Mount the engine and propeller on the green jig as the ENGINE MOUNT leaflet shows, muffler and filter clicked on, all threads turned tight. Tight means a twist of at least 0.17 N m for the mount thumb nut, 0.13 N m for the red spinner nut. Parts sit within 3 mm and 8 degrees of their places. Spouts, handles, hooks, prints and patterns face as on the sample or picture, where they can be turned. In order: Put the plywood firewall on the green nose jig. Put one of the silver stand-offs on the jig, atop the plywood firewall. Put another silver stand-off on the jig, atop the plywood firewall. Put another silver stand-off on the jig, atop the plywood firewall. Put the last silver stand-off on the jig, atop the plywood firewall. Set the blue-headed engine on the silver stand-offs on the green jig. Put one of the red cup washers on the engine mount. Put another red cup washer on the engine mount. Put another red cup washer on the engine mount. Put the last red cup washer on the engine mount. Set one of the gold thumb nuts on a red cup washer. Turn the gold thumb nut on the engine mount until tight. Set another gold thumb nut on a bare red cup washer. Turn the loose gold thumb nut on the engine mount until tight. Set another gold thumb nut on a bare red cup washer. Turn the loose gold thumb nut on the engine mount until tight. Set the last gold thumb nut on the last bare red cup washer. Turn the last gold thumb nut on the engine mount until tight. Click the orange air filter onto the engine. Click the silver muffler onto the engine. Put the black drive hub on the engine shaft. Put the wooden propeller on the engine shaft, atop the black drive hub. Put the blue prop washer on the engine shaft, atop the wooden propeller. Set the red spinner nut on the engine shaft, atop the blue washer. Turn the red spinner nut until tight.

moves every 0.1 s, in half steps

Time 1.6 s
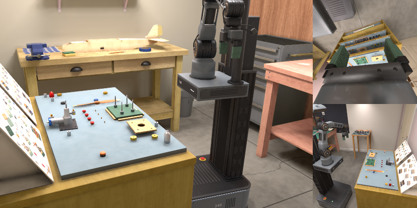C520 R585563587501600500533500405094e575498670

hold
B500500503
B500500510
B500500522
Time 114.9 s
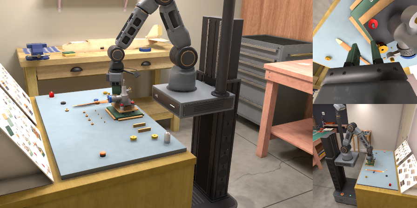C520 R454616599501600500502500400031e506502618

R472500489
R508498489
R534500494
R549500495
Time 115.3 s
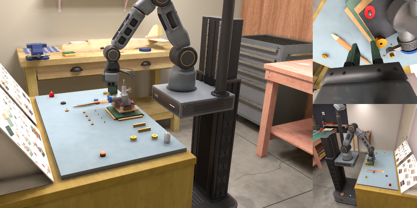C520 R453616598501600500502500400030e506502618

R555500495
R540500499
R513498504
R476498508
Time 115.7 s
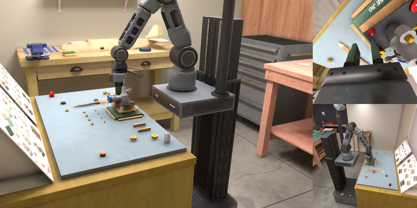C520 R460616598501600500502500400031e510500619

R438500504
R438502498
R470500491
R510498490
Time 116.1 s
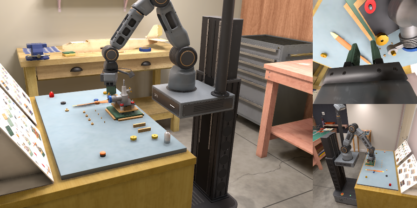C520 R450616598501600500502500400031e504503617

R534500494
R548500496
R555500495
R540500499
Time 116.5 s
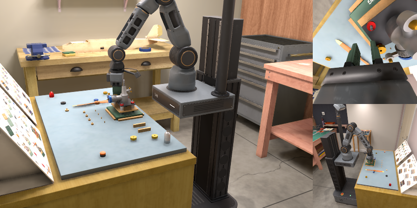C520 R459616598501600500502500400030e509501618

R511500505
R475500506
R436500505
R436500503
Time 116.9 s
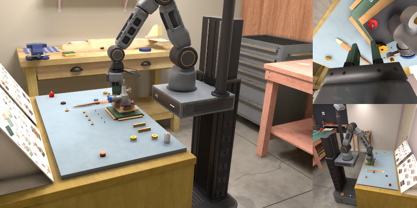C520 R454616599501600500502500400031e506502618

R466500501
hold
hold
hold
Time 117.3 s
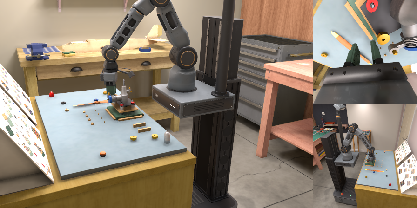C520 R450616599501600500502500400031e504503618

R503500494
R508500489
R524500490
R542500496
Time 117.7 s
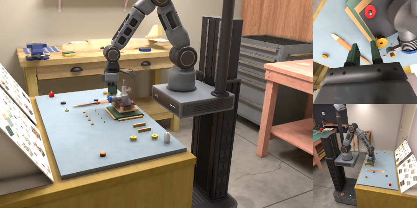C520 R453616598501600500502500400031e505503618

R554500493
R549500495
R524500501
R493500507
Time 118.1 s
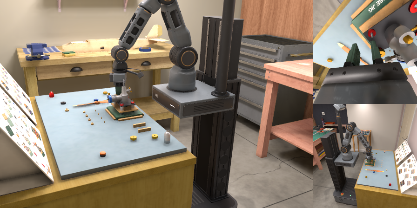C520 R460616598500600500502500400031e510500618

R453498508
R431500503
R450500494
R488500489
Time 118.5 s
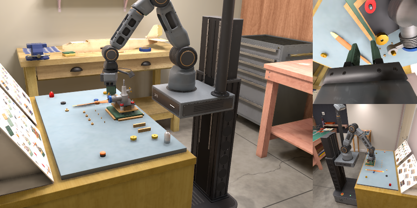C520 R450616598501600500502500400031e504503618

R524498492
R544500495
R552500495
R549500498
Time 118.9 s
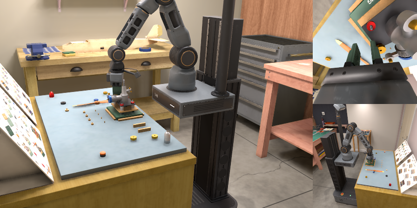C520 R458616598501600500502500400031e508501618

R526500502
R496500507
R456500505
R431500503
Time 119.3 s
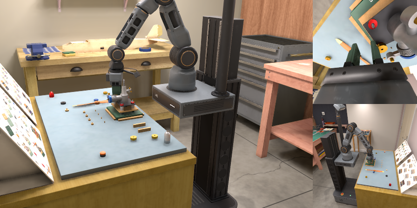C520 R454616599501600500502500400031e508501618

R450500494
R488500489
R525498491
R544498495
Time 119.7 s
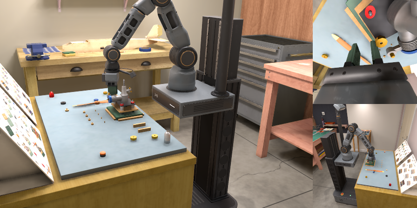C520 R453616598501600500502500400031e505503617

R552500495
R549500498
R527498501
R496498507
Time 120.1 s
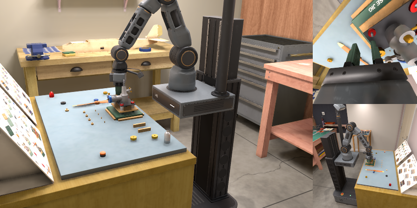C520 R460616598500600500502500400031e510500618

R455500507
R431500503
R452500495
R490500487
